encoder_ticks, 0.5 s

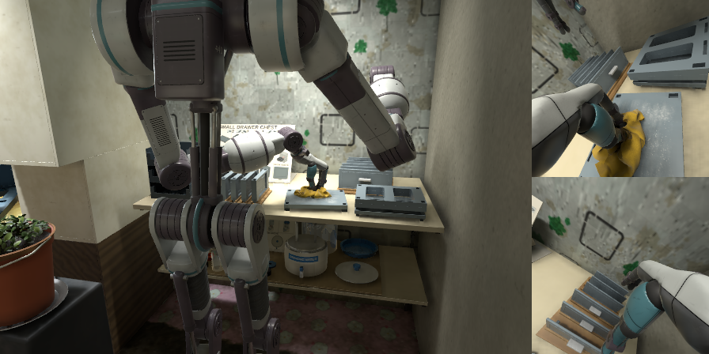R joints 38 30 -5 92 29 -84 5, 761 -402 1019, 0 0 -100, 100 0 0, 119, tips 21 -14 152, 30 130 154, 6 130 155. L joints 32 9 -53 94 18 -66 14, 560 -191 800, -1 -1 -100, -74 67 0, 0, tips 21 -47 153, 31 -64 155, 6 -62 153. Torso joints 569. Base. Camera -856 -376 1253, 93 26 -27, 26 -96 -3
2480,2388,1990,3095,2380,1095,2110,119,21,-14,152,30,130,154,6,130,155,2411,2145,1444,3122,2249,1295,2209,0,21,-47,153,31,-64,155,6,-62,153,569,0,0,2048

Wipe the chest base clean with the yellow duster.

2481,2388,1991,3098,2380,1094,2111,119,21,-14,152,30,130,154,6,130,155,2420,2054,1416,3053,2187,1295,2239,0,26,-84,136,28,-39,143,7,-54,148,569,0,0,2048
